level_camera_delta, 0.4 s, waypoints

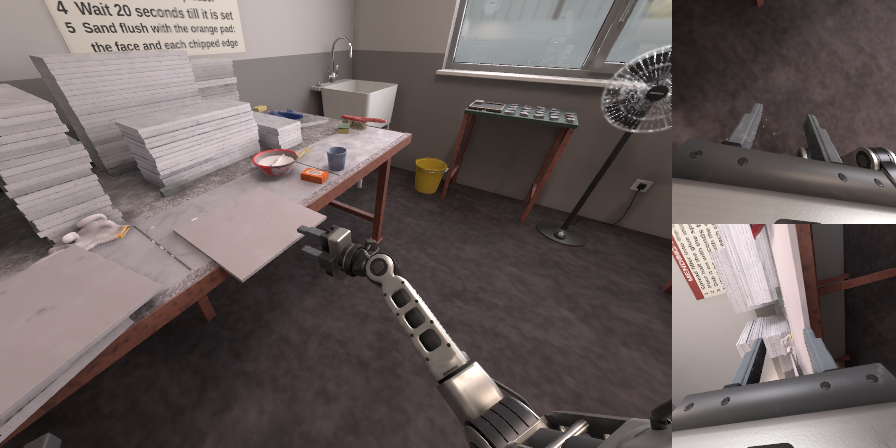R -73 402 468, -80 12 59, 10 99 -7, 50. L -320 540 75, -7 87 50, 99 0 14, 55. Base. Head -18 37. Camera 1251, 0 60 80, 100 0 0

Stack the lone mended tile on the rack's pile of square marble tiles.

R489514508
